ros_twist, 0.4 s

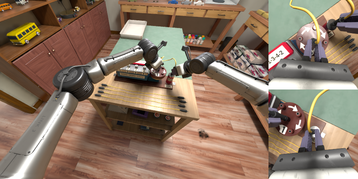R 718 -138 124, 50 36 -78, 57 -82 -1, 12. L 717 -26 138, 38 -38 -84, -71 -71 0, 12. Camera 233 15 532, 59 12 -80, 20 -98 0

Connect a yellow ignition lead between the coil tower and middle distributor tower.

right_twist: {linear: {x: -0.011, y: 0.001, z: -0.047}, angular: {x: -0.06, y: 0.06, z: 0.00}}
right_gripper: {position: 0.000}
left_twist: {linear: {x: -0.009, y: 0.002, z: -0.046}, angular: {x: 0.06, y: 0.04, z: 0.00}}
left_gripper: {position: 0.000}
